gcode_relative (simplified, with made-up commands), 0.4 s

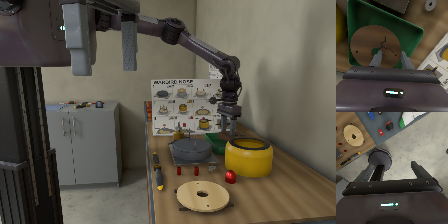R 420 -292 370, 0 0 -100, 0 -100 0, 110. L 548 436 71, 0 1 -100, -62 78 0, 52. Base. Camera 592 -578 374, -29 93 -21, 95 30 -1

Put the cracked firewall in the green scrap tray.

T1 G91 G1 X0.3 Y0.0 Z-0.1
T2 G91 G1 X0.2 Y0.8 Z-2.6 A0.0 B0.0 C0.0 S35.8
